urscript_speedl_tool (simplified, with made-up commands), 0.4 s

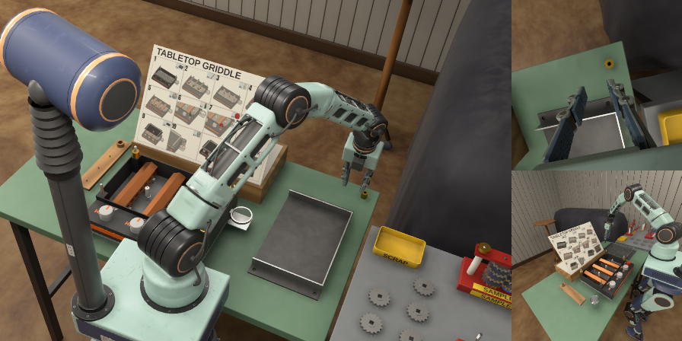R 379 1152 1149, 8 98 19, 92 0 -39, 40. Base. Camera 1241, 5 70 71, 100 -8 0

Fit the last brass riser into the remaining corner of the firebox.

speedl(in_tool([0.073, 0.071, 0.048, 0.01, 0.05, 0.00]), a=5)
rq_move(181)
set_base([0.000, 0.000, 0.000])
